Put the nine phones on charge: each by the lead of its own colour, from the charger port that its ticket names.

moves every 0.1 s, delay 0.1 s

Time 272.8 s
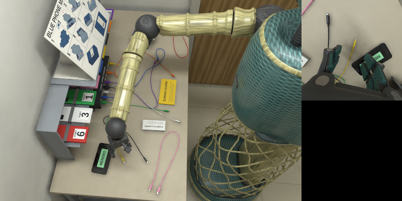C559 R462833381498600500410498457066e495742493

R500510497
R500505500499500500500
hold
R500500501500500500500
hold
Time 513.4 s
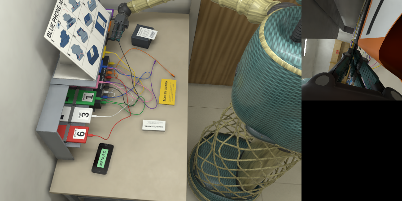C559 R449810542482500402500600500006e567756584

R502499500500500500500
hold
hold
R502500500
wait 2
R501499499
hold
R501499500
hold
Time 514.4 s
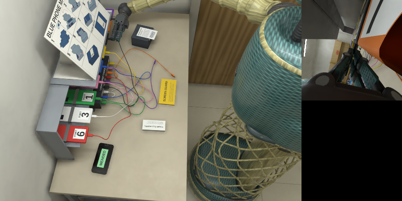C559 R449810542481500402501600500006e567756584

R500499499
hold
hold
hold
R500499499500500500518
hold
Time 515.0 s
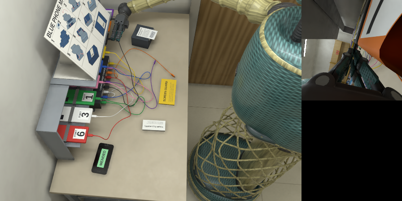C559 R449810542481500402501600500006e567756584

hold
hold
R501500500
R502500501
R503500503
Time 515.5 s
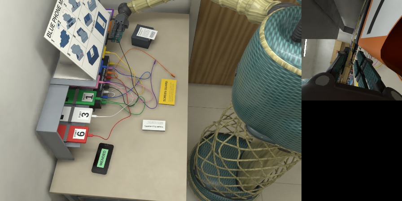C559 R450810542482500402501600500024e567756584

R504500507
R506499511
R512498514
R520498515
R530498513
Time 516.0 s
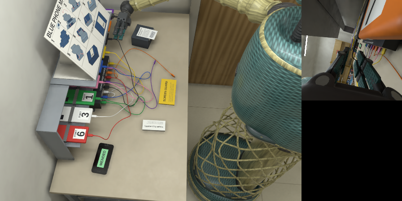C559 R454809548481500402501600500024e570756586

R539496509
R543494504501499500500
R543492500504499500540
R537490495509498500540e538479521
R531490492514496499540
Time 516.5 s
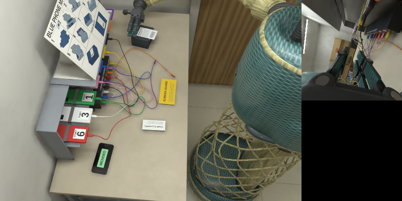C559 R475807551482504402501600504032e589749598

R523491489519495498524
R518493488524494499500
R516494486526493499500
R516495486527493499500
R516496486528494500500e508463504
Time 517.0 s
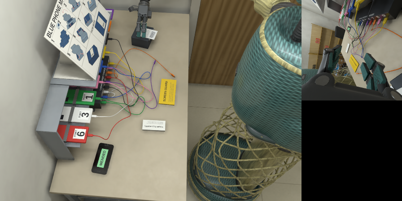C559 R487803545491543410500590543066e601731605

R517496486528494501500
R517497486527493502500
R516497486527493502500
R516497485527494502500
R517497484527494503500e492462492
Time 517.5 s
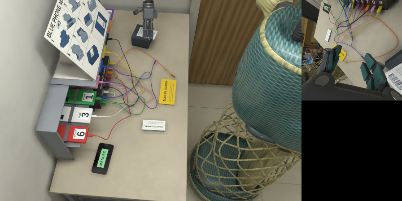C559 R496802538498581442490558581066e603711606

R518498485527494504500e489461489
R517498485527493504500e485461487
R516497486524491505500
R516499487520488505500
R516500489515482504500
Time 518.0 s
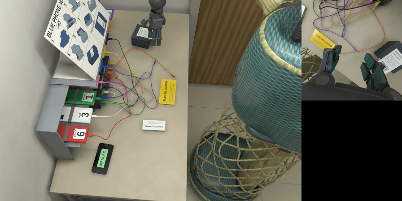C559 R505801530494599485474513596066e598690600

R515500491510477503500
R514500493505472502500e502499500
R513500494501469500500e507505504
R512500494500468499500e506505504
R510500493500468500500e504504503
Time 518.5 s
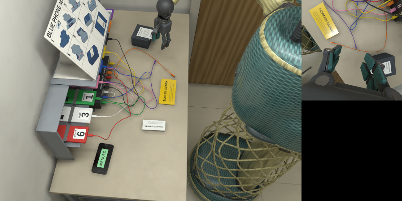C559 R513801526493600494431500572066e597685598

R509500491499467500500e502503502
R509500490499467500500e501501501
R509500490500468500500e498503500
R509500490500468500500e498502500
R509500489500467500500e496501499
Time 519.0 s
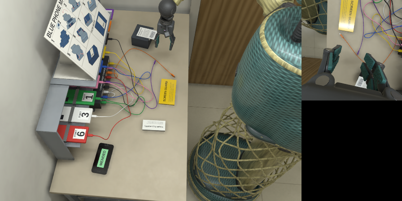C559 R518801521498600490402500519066e597687599

R509500487500467500500e494501498
R509499486500468499500e491501497
R509500486500468499500e490499496
R508504486499470500500e489501496
R508511487499473500500e487505496
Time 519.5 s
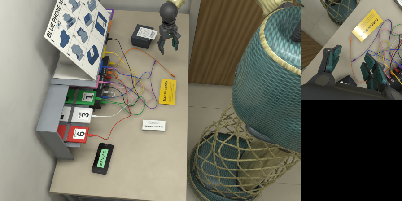C559 R523801514505599491409500458066e593687598

R506521489500479500500e483511496
R504533492500485500500
R502545496500492500500
R501552499e479526496
R501550500500500500500e482529497
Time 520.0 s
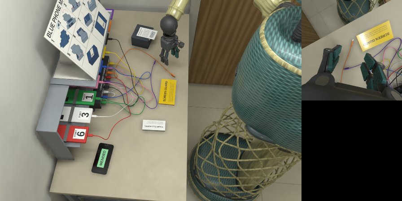C559 R526818510507599492426500433066e583693595

R501544500e484524497
R500531500e489519497
R500520499
R500510499
R500503500
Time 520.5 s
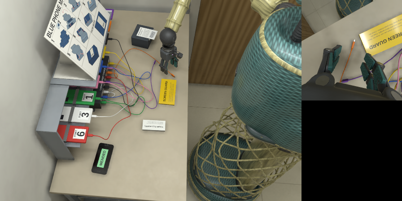C559 R526837510508599492426500433066e576705593

R500501500
hold
hold
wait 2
R501500499500500500460
R501502499500500500460
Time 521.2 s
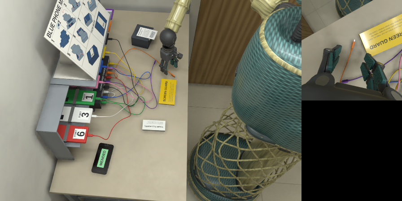C559 R526837510507599492425500433066e575706593

R501504500500500500460
R501505500500500500469
R501505500
R502505499
R502505499
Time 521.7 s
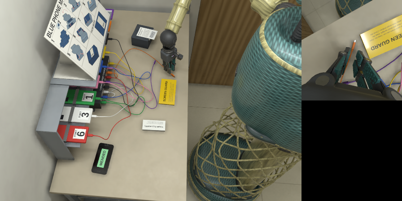C559 R526839510507599492425500433020e575707593

R501505499
R501505500
R501505500
R501504500
R500504500
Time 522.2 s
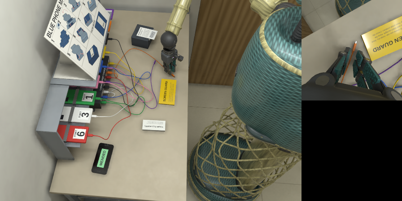C559 R527842510507599492425500433020e574708592

R500505500e500505501
R500505500e500505501
R500505500e499503500
R500504499e499503500
R500502499
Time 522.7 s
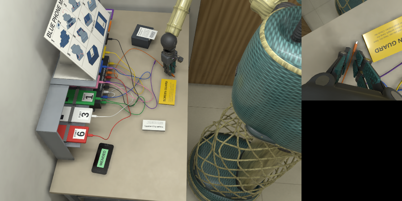C559 R527845510507599492425500433020e573710592

R500501499
R500502500
R500502500
R500500500
hold
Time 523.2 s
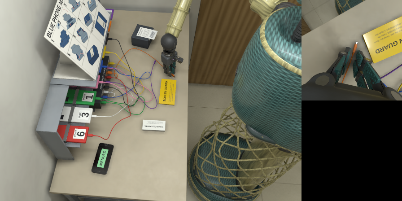C559 R527846510507599492425500433020e573711592

hold
hold
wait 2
R499500500500499500480
R498499501
hold
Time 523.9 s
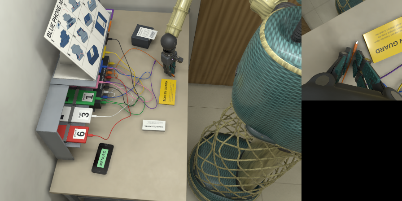C559 R527846510507599492426500433010e573711592

hold
R500500499
R500500499500500501500
hold
hold
hold
